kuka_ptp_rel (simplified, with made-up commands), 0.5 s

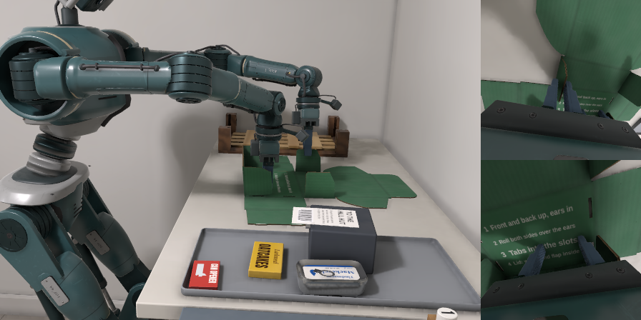R joints 93 6 -109 70 -80 73 -122, 512 1 15, 0 0 -100, 7 -100 0, 65. L joints 89 21 -96 49 -78 79 -149, 622 158 63, 2 -17 -98, 7 -98 18, 13. Torso joints 383. Base. Camera 519 -1149 410, -6 96 -28, 100 7 2

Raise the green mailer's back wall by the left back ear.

R: PTP_REL {A1 -0.12, A2 -0.05, A3 -0.04, A4 -0.11, A5 -0.05, A6 -0.08, A7 -0.05}
R: GRIP(64.9)
L: PTP_REL {A1 0.39, A2 -6.77, A3 -3.30, A4 -7.70, A5 -3.53, A6 3.13, A7 -0.28}
